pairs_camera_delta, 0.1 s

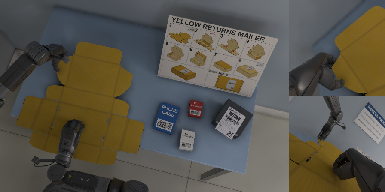R -296 122 1316, 16 -43 89, 16 -88 -45, 0, tips 15 44 121, 21 56 125, 4 55 125, -12 57 122, -28 59 110. L -367 -142 1367, -5 51 86, -23 83 -50, 52, tips 15 -13 124, 22 -80 125, 4 -80 126, -12 -81 122, -27 -83 110. Base. Camera 2082, 1 -32 -95

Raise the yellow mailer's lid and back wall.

R: position x=+0 y=+1 z=+2 rotation rx=-0.3 ry=+0.0 rz=+0.1 thumb thumb_x=+1 thumb_y=+5 thumb_z=-1 index index_x=+0 index_y=-7 index_z=-2 middle middle_x=+0 middle_y=-2 middle_z=-1 ring ring_x=+0 ring_y=+0 ring_z=+0 little little_x=+0 little_y=+0 little_z=+0 | L: position x=-2 y=+1 z=-28 rotation rx=+0.0 ry=+0.0 rz=+0.0 grip=-1 thumb thumb_x=+0 thumb_y=+0 thumb_z=+0 index index_x=+0 index_y=+0 index_z=+0 ring ring_x=+0 ring_y=+0 ring_z=+0 | base forward=+0 left=+0 turn_left=+0.0
